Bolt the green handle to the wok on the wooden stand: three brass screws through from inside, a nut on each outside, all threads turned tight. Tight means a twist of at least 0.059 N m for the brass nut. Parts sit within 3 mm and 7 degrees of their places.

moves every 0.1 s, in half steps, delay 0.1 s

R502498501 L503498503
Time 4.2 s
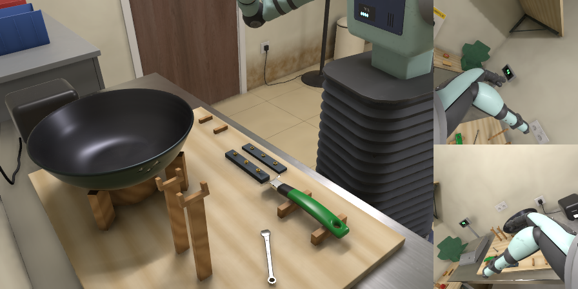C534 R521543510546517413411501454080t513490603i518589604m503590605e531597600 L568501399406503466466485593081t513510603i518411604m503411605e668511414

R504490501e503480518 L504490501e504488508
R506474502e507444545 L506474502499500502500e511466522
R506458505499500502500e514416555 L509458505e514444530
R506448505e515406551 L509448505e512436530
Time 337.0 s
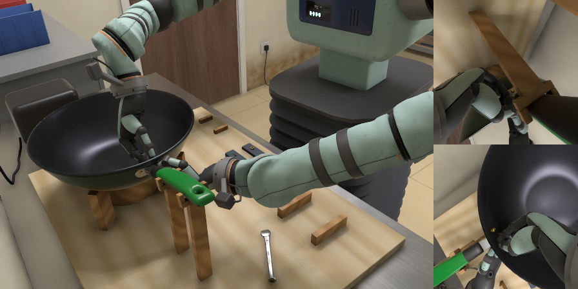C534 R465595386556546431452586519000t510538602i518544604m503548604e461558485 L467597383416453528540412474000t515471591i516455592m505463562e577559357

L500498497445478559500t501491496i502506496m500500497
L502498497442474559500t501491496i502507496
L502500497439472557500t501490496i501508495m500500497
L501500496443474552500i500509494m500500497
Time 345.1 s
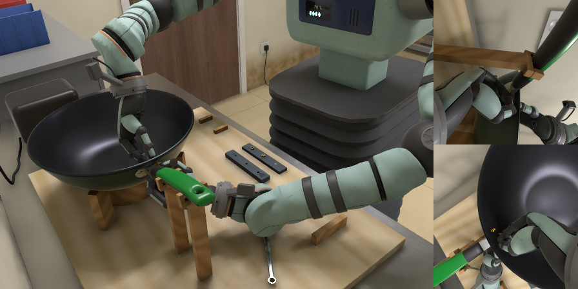C534 R465595386556546431452586519000t509538602i518544604m503548604e461558485 L467598383443433548582456537000t515471590i516455592m506464556e579589373

Lm500499498
Lt500495498i500505498
L504492498500500500500t500497499i498503498m500500499
Lt500499500i498501499m500501501
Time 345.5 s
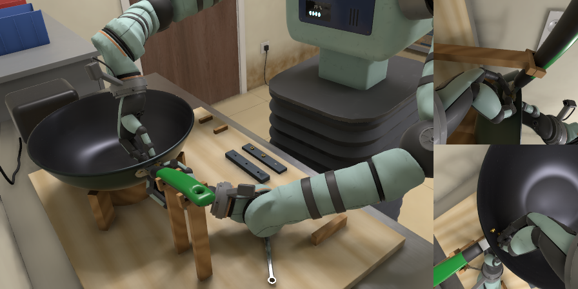C534 R465595386556546431452586519000t510538602i518544604m503548604e461558485 L467598383443433548582456537000t514471590i518455592m506463555e579590373

Lt501501500i500499500
L503494502t501502500i500498500
L504494501508504493500t501503500i501497500
L504494501532514474500t500503500i500497500
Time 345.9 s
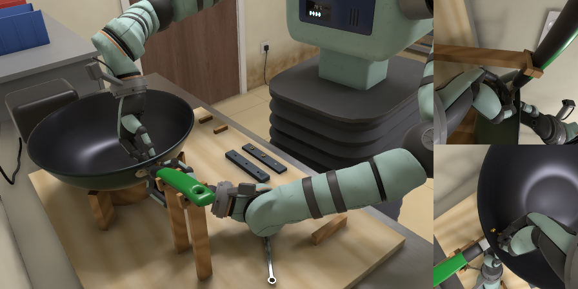C534 R465595386556546431452586519000t510538602i518544604m503548604e461558485 L467597383442433547581453534001t515472590i517453592m506464556e580589372

L504494501552524455500t500503500i501496500
L504496501559526447500t500501500i500496500
L504496501558524444500i499496500m500500503
L503494502558524441500i498498500m500500505
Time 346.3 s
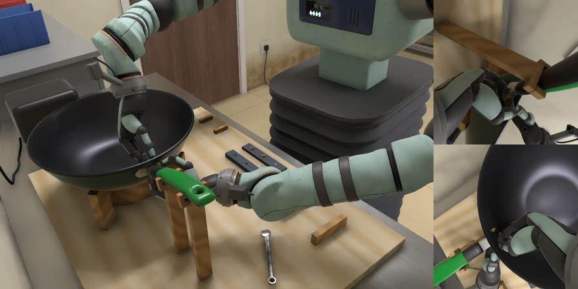C534 R465595386556546431452586519000t510538602i518544604m503548604e461558485 L467597383427440533564423499005t515474590i518449592m506464556e582580364

L504494501549520446500i498499500m499500505
L504494498524510468500m499499504
L502496497i499500500
L501496498501502498500
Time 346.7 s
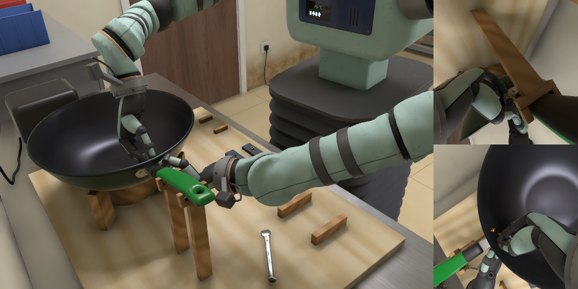C534 R465595386556546431452586519000t510538602i518544604m503548604e461558485 L467597383414456527536412470006t515474590i515447592m505463562e577558357

hold
hold
L503498502t500497500i500504500
Lt499495500i500505500
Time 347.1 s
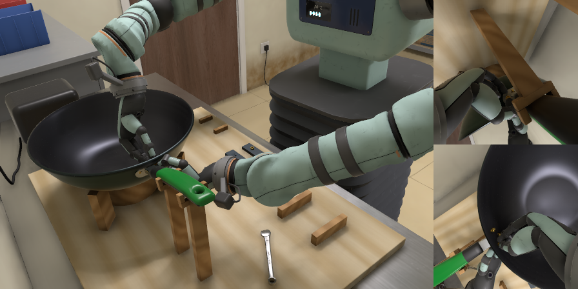C534 R465595386556546431452586519000t510538602i518544604m503548604e461558485 L467597383414456527535412469006t515474590i515448592m505463562e576558357

hold
L503498500t500502500i501505500
Li501505500
L502498501496498505500i500505500
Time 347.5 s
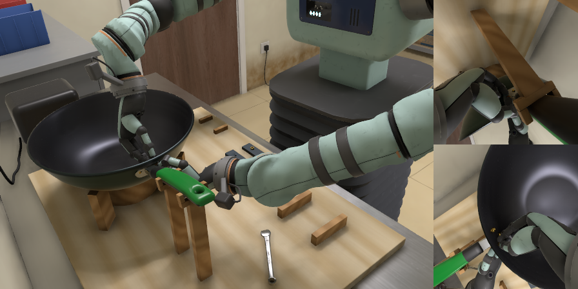C534 R465595386556546431452586519000t510538602i518544604m503548604e461558485 L467598383414456527536412469002t515473590i516454592m505463562e576558357

L499498502477490527500t500499499i500501499
L500498500454482550500t500494499i500503498m500500499
L502498497445478559500m500500498
L501500496441476558500m500500497
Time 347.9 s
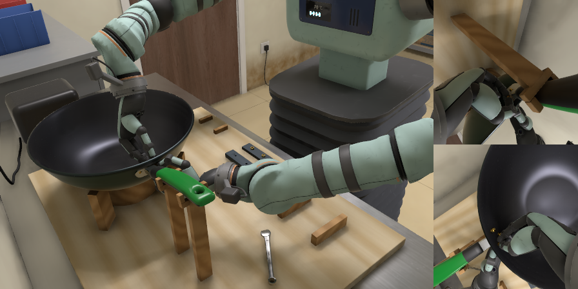C534 R465595386556546431452586519000t509538602i518544604m503548604e461558486 L467597383425443532559419493000t515472590i516455591m505463561e580571360

L500500497439472557500t500496498i501505497
L501498498444474550500t501495498i501506497m500500497
L502498501466484532500
Lt501494497i501507496m500500497
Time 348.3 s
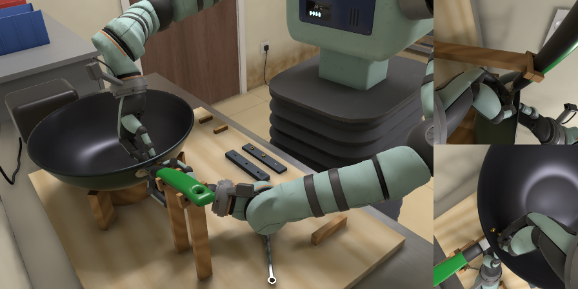C534 R465595386556546431452586519000t509538602i518544604m503548604e461558485 L467597383443434548582455535000t515471591i516455592m505463558e579589372

L503496500499498502500t501493497
Li502508496m500500498
Li502507496m500500498
Lt501496498i501505497
